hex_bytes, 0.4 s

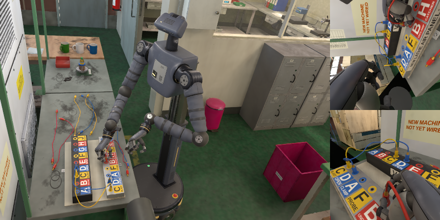R -179 1197 1174, 37 78 -50, -71 -11 -70, 3, tips 21 35 105, 20 59 109, 6 46 62, -11 43 56, -22 42 51. L -6 1078 1134, 25 65 -72, 94 0 33, 23, tips 17 -21 107, 17 -73 107, 6 -43 74, -10 -40 66, -21 -39 60. Base. Camera 1237, 8 55 83, 99 -14 0

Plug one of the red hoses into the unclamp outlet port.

82F80B7A88765C1847EC47FB7D37FF7F082E7FC800800800800800800800800800800800800800800800C44800800800800800800800800800800800800800800800800800800
